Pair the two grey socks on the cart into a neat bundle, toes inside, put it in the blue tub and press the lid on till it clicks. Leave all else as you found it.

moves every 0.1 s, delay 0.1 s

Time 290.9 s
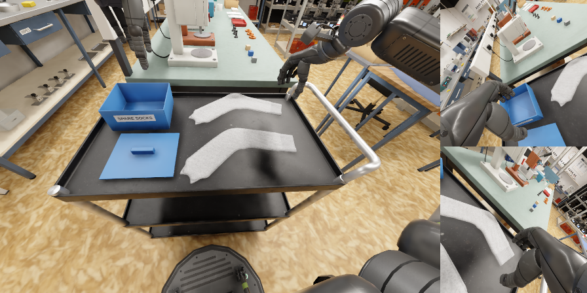C551 R559562367500600500473500596069t515507625i521589626m504592625r488589622l473592608e616531286 L462538344499600500526500403069t515493625i521411626m504409625r488411622l473409608e410516274 E484540

R501499507i500497500m500495500e496495503 L531541512i500503500m500505500
R501501507t500508500m500498500 L531541513500500499500t500487499i500506500m500503500r500502500
R501506507t501524497i500488499m500495499 L531541513t501471495i500514499m500506499
R501514507t500503500i500498500m500498500 L531540513t500497500i500502500m500502500
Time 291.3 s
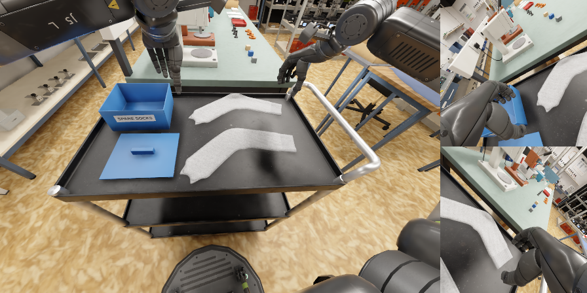C551 R559563370500600500473500596059t515512625i521585626m504587625r488586622l473588610e615530288 L475556350500600499526499403056t515486624i521416626m504414625r488414622l472412610e418524282 E484540

R501522507t500492500i500502500m500499500l499502499 L530538513t500511501i500496500m500500501
R501527506 L527536511m500498500
R500523505l499501500 L520527508m500499500
R500515502l500499500 L513517505
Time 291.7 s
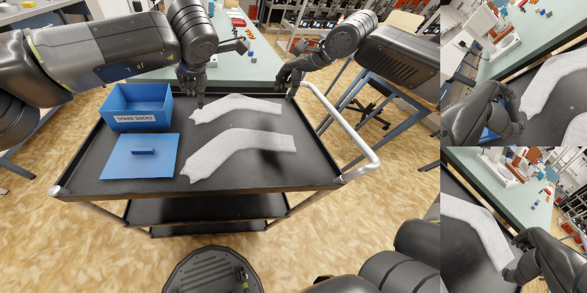C551 R560573374500600500473500596060t515510624i521585626m504585625r488586622l472589609e615533289 L487572355500600499526499403060t515490625i521415626m504415625r488414622l472412610e428531287 E484540

R499506500 L506507501
hold
hold
hold
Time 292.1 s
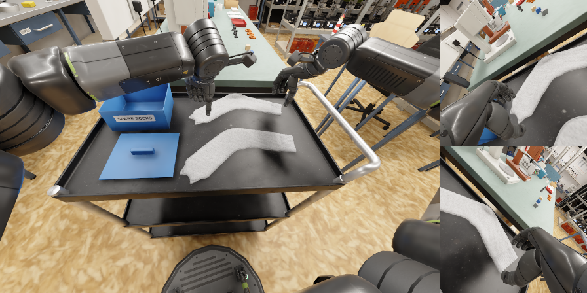C551 R560576374500600500473500596062t515509624i521585626m504585625r488586622l472588609e615534289 L490576356500600499526499403061t515491625i521415626m504415625r488414622l472412610e430532288 E484540

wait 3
L498498499
L498497498
R498498499
hold
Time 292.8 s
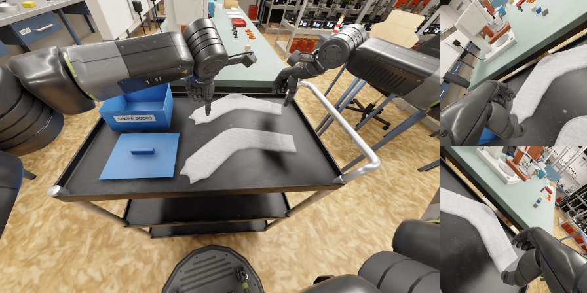C551 R560576374500600500473500596062t515509624i521585626m504585625r488586622l472588609e615534289 L490575356500600500526499403062t515491625i521415626m504415625r488414622l472412610e429532287 E484540

R499498499
hold
R500499498t500503500i500498500m500497500r500497500l500497500 Lt500497500i500502500m500503500r500503500l500502500
R499503497t500505500i500495500m500495500r500495500l500494500 L499504499t500495500i500505500m500505500r500505500l500504500
R498509497500501500500t500505500m500495500r500495500 L499511499m500505500r500505500
